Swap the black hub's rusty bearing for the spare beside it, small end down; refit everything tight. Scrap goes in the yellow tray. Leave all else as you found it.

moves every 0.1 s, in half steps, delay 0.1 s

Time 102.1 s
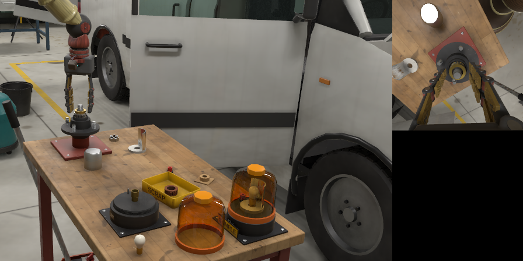C520 R408633670500600499400500502054e348499611

R505450505500488500500
R525462522500472500500
R546484543500454500500
R562508558500432500500
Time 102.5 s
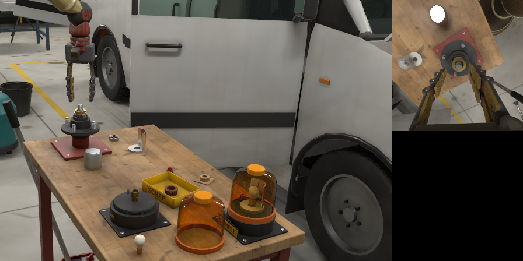C520 R410623672500600500400500492054e346497610

R566530562498416500494
R562546558500406498500
R553560552500402498500
R544572541502402498500
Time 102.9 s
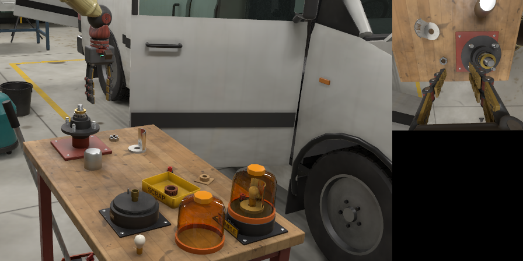C520 R424629685500600499421499439054e358506621

R537582534502404498500
R527586524502414498500
R518582517500428498500
R507568507502448498500
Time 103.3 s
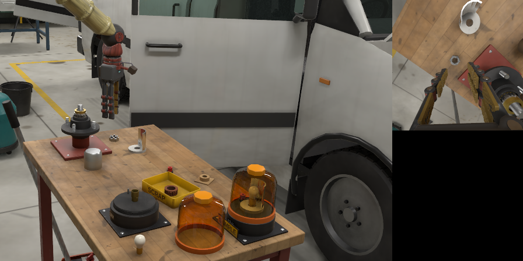C520 R432646693499600499478499402048e369519632

R502550500502466498500
R499524496502484498500
hold
R498496498500500498500
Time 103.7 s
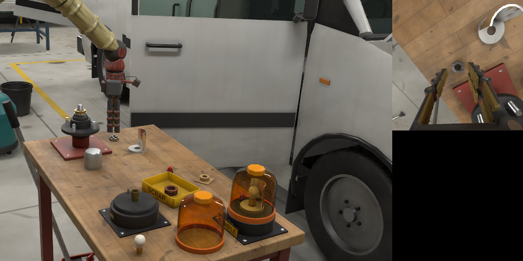C520 R434658695500600500506500400048e373525635

hold
hold
R498510498
R498522498
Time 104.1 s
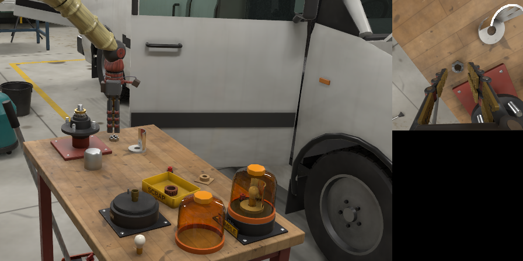C520 R434658695500600500506500400048e372525635

R498530498
R500528498
R498526498
R498520498502500500472
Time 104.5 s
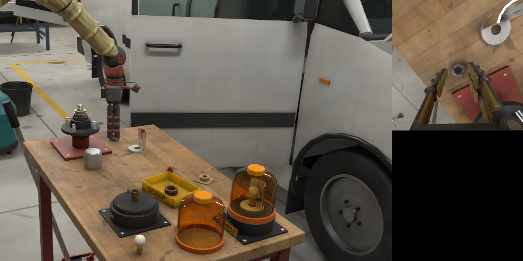C520 R434664695500600499506499400048e374528637

R498508498
hold
R498496498
hold
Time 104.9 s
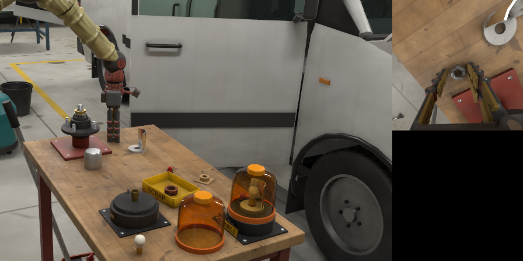C520 R434668695500600500506500400044e375530638

hold
hold
hold
hold
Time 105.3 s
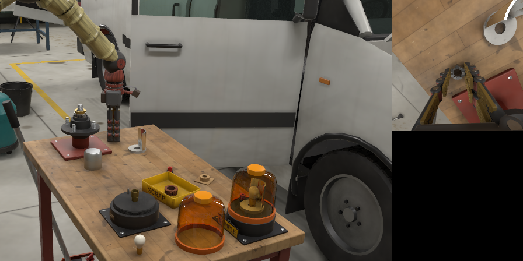C520 R434668695500600500506500400031e375530638

R499476496
R499452496500498500500
R497424495500494500500
R490410488500488500500
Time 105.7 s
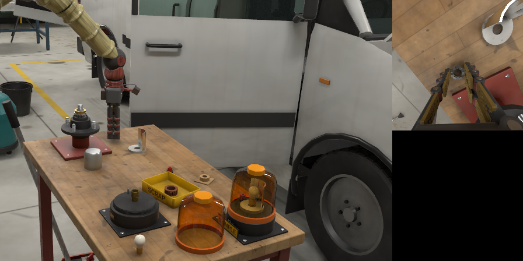C520 R434663695500600500506500400031e374527636

R483398481500480500500
R472396472498476500500
R463400462498474502500
R454408453498474502500
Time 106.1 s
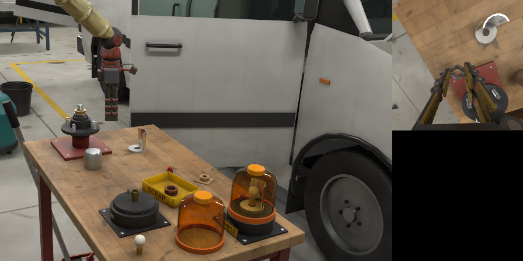C520 R430644691501600501519500402031e366515629

R444420443500474502500
R437432436500474502500
R433448433498476502500
R437466436498480502500
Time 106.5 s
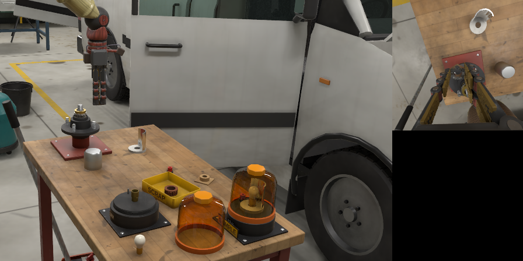C520 R419627681501600501537501407031e354502617

R449490448498486502500
R465506462498490502500
R483510481
R495502493
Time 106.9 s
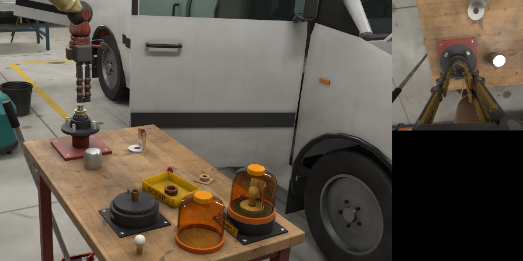C520 R409624670500600500548500412031e345497608

R497498495500500500500
hold
hold
R498500498
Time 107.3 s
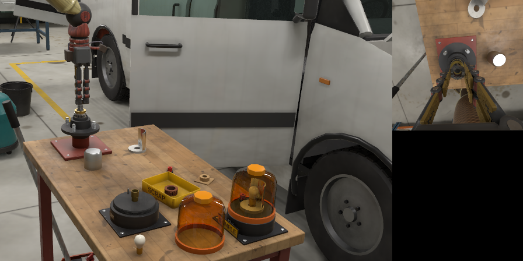C520 R408625669500600500548500412031e345496608

R500506498
R500508498
R499508496
R499506496
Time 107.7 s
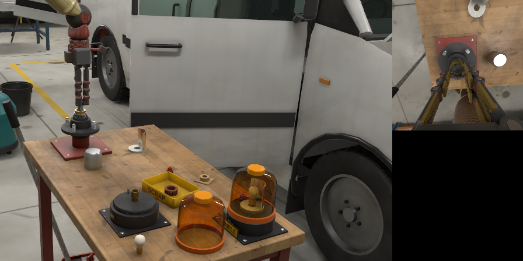C520 R408626670500600500548500412031e346497609

R499506496
R499508496
R499508496
R499506496
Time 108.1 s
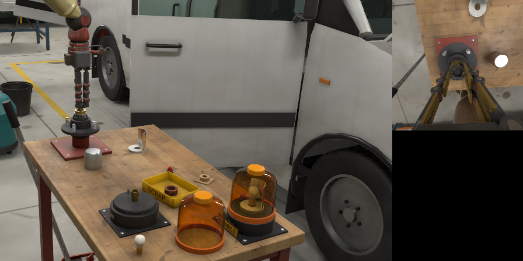C520 R408628669500600500548500412031e346498609

R498496498500500500500
R499496496
hold
hold
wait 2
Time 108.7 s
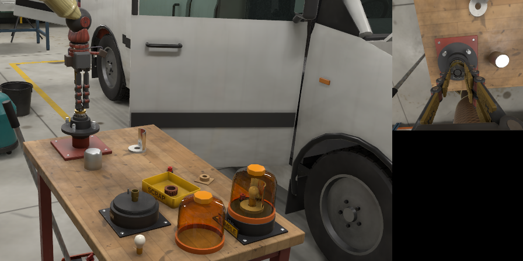C520 R408629670500600500548500412031e346498609

R499496496500508500500
R499496496500546500500
R499496496500586500500
R499496496500608500500
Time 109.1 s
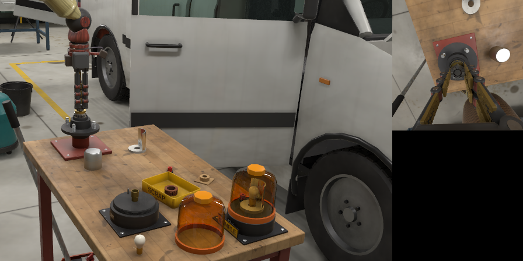C520 R408629670500600500528500404031e346498609

R499496496500612500500
R501496496502614500500
R501496496502614500500
R501496496502614500500
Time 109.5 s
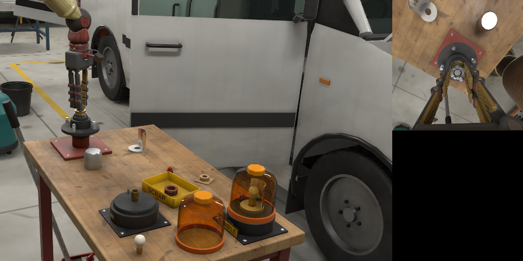C520 R408629670500600500449500414031e346498609

R501498496502614500500
R501498496502614500500
R501498496502614500500
R501498496502614498500
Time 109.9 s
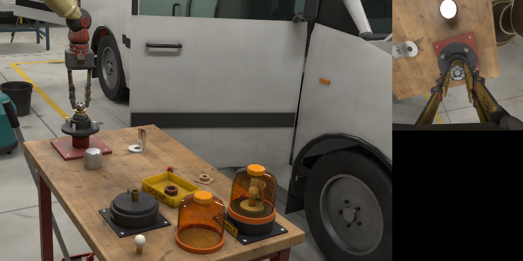C520 R408629670500600500402500478031e347498610

R501498496502612498500
R501498496502612498500
R501498496502614498500
R501498496502614498500
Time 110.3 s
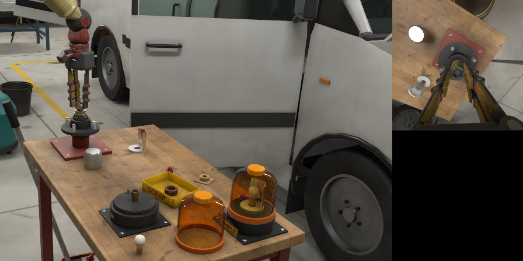C520 R408629670500600500417500556031e347498610

R501498496502614498500
R501498496502614500500
R501498496502614500500
R501498496502614498500
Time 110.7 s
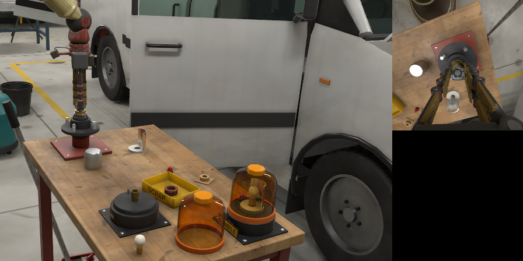C520 R408629670500600500485500599031e347498610

R501498494502614498500
R501498494502614498500
R501498494502614498500
R501498494502614498500
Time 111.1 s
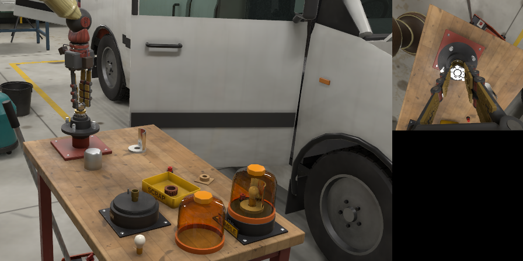C520 R408629670500600500563501578031e347498610

R501498494502614498500
R499498494502612498500
R499500496500608498514
R499500496500588498500
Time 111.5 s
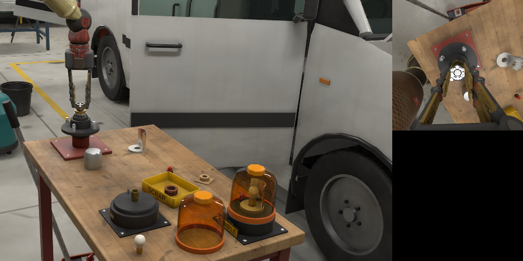C520 R408629670500600500600500508031e347498609

R499500496500562498500
R501500494500532500500
hold
R499498496500502498500
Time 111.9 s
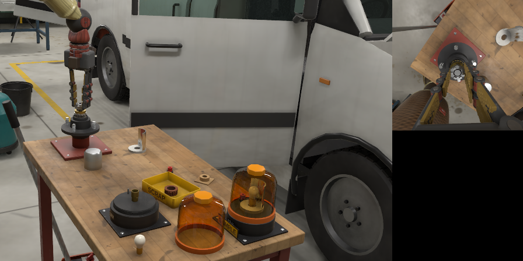C520 R408629670499600500596501471031e347498610

hold
R498496498
hold
hold
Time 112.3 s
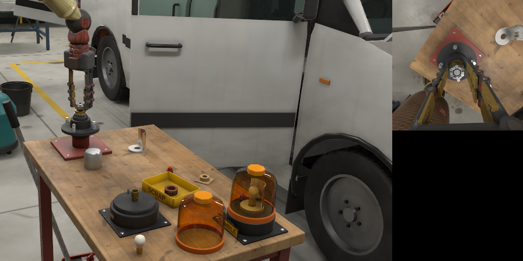C520 R408630669500600500595500470045e347498609

hold
R498496498500454500500
R501496496500408500500
R501496496500388500500
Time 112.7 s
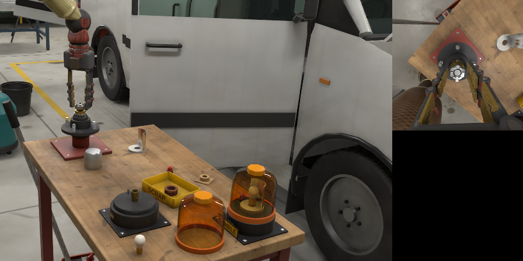C520 R408630669500600500600500492045e346498609

R498496498500386500500
R498496498498386500500
R498496498498386500500
R498496498500386500500
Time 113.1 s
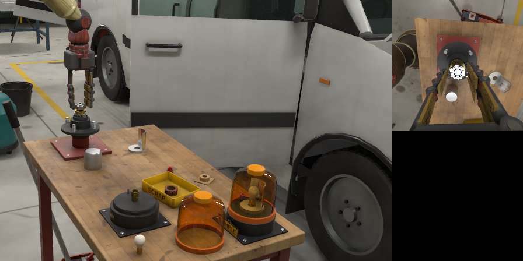C520 R408629669500600500573500568045e347498610

R498498498500386500500
R499498496500386500500
R499496496500386500500
R498496498500386498500
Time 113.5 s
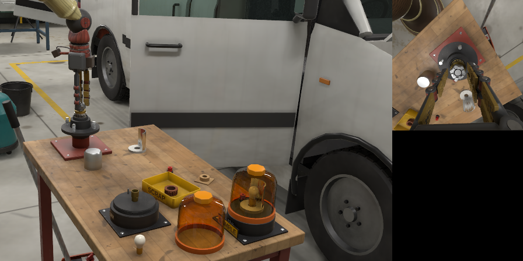C520 R408630669500600500498500600045e347498610

R498496498500386498500
R498496498498388500500
R498496498498388500500
R498496498500386500500
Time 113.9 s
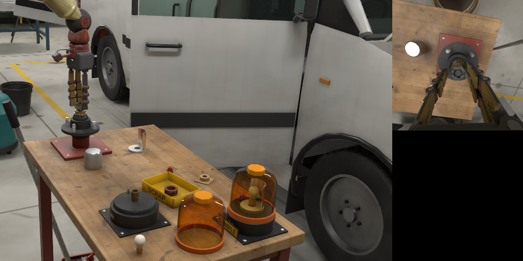C520 R408629669500600500425500566045e347498609

R499496496500386500500
R499496496500386498500
R498496498500386498500
R498496498498386500500
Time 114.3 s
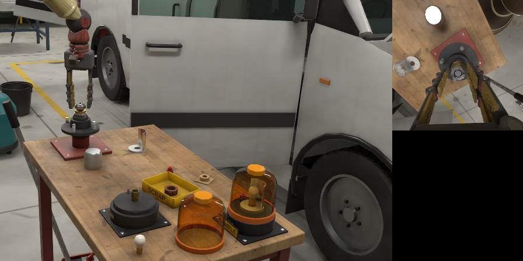C520 R408629669500600500401500488045e347498609

R498496498498386500500
R498498498500386500500
R498498498500386500500
R498496498500388498500
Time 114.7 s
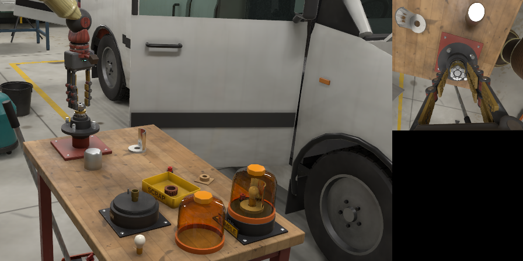C520 R408629669500600500442500419045e347498610

R498496498500390498475
R499496496500406500500
R498496498500430500500
R498496498500462500500
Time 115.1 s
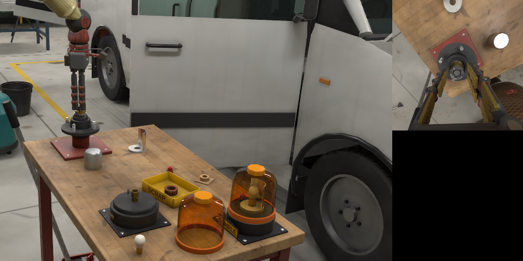C520 R408629669500600500511500401045e347498609

hold
R498496498500498500500
hold
hold
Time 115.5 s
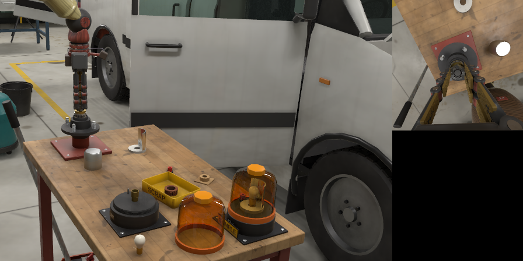C520 R408629670500600500522500403032e347498609

hold
R499496496500546500500
R499496496500594500500
R499496496500614500500
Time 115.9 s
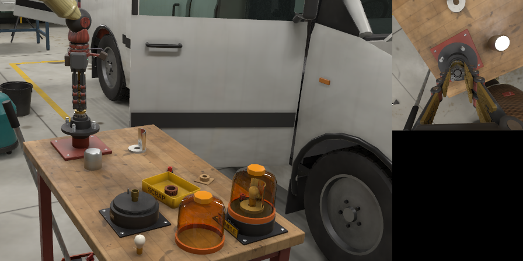C520 R408629670500600500500500400031e347498609

R499496496500614500500
R499496496502614500500
R499496496502614500500
R501496496502616500500
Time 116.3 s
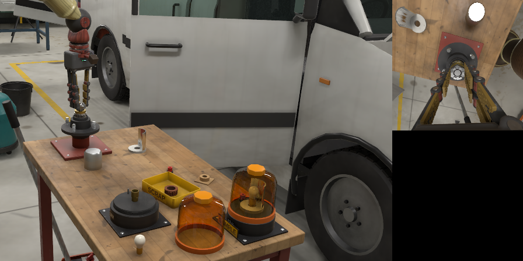C520 R408629670500600500427500432031e347498609

R501496496502616500500
R501496496502614500500
R501496496502614500500
R501496496502616498500
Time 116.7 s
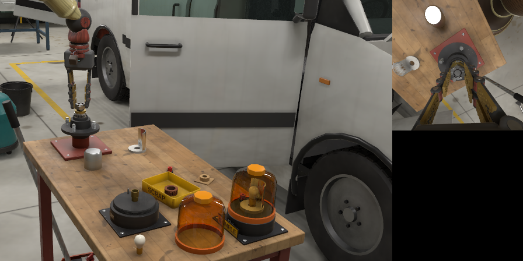C520 R408629670500600500400500509031e347498610

R501496496502616498500
R501496496502614500500
R501496496502614500500
R501496496502614498500
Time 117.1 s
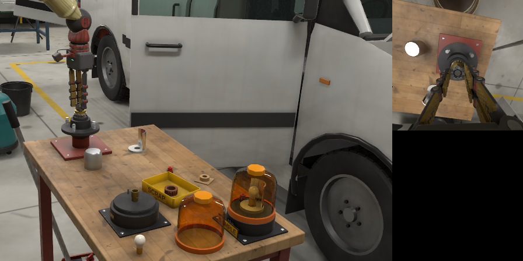C520 R408629670500600500440500580031e347498610

R501496496502616498500
R501496496502616498500
R501496496502614500500
R501496494502614498500
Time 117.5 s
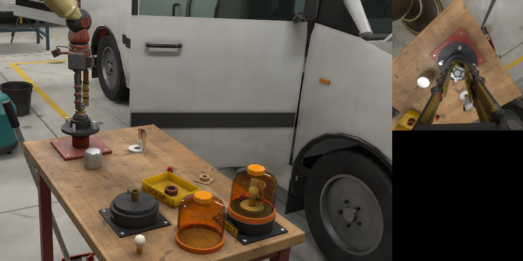C520 R408629670500600500519500598031e347498610

R501496494502616498500
R501496494502616498500
R501496494502614498500
R501496494502614498500
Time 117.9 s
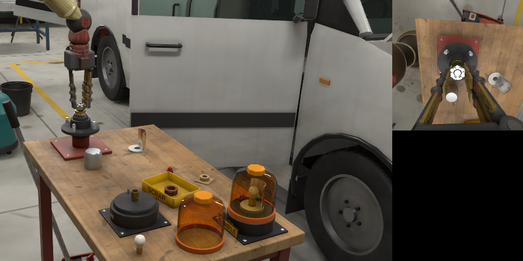C520 R408629670500600500585500552031e347498610

R501496494500612498514
R499496494500594498500
R499496494500572498500
R499496494500540500500
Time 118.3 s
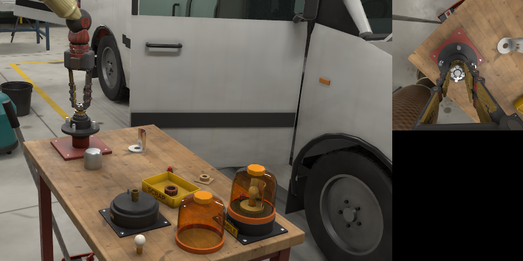C520 R408630670500600500598500482031e347498609

R499496494500514500500
hold
hold
hold
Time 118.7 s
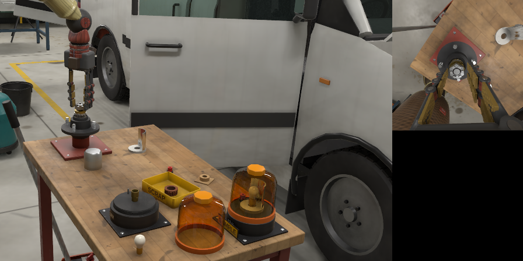C520 R408629669500600500596500470045e347498609

hold
hold
hold
R498496498500454498500
R498496498500408498500
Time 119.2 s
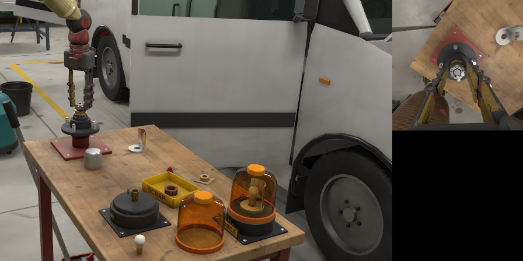C520 R408629669500600500596500471045e347498609

R498498498500388500500
R500498498498386500500
R500496498498386500500
R498496498500386500500
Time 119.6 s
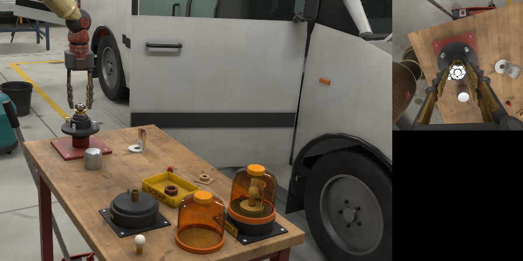C520 R408630669500600500590500543045e347498610

R498496498500386500500
R499496496500386500500
R498496498500386500500
R498498498498388500500
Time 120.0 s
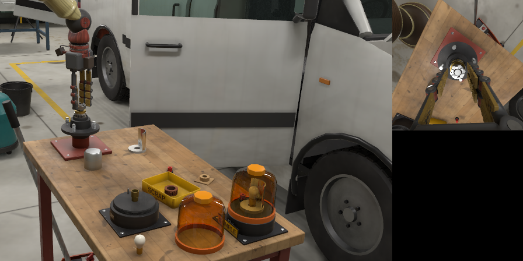C520 R408629669500600500529500596045e347498610

R498498498498388498500
R498496498500386500500
R499496496500386500500
R499496496500386500500
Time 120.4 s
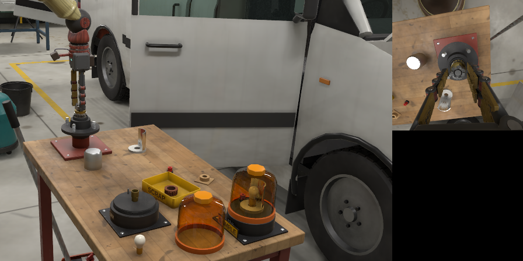C520 R408630669500600500449500586045e347498610

R498496498500386500500
R498496498500386500500
R498498498498386498500
R498498498498386498500
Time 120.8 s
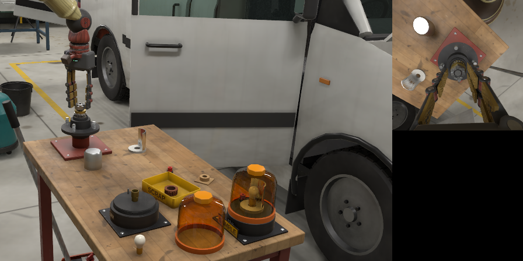C520 R408629669500600500402500520045e347498610

R498496498500386500500
R498496498500386500500
R499496496500388500500
R498496498500388500500
